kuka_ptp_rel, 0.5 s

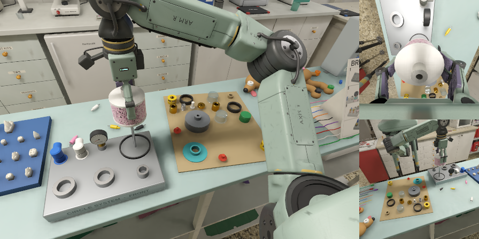R joints 21 119 -71 93 -59 105 -12, 610 253 226, 0 0 -100, 100 4 0, 89. Torso joints 617. Base. Camera 192 255 558, 68 -24 -69, -28 -96 5

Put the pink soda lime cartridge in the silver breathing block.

PTP_REL {A1 0.43, A2 -0.68, A3 -0.39, A4 1.37, A5 -0.46, A6 -0.89, A7 0.40}
GRIP(82.9)
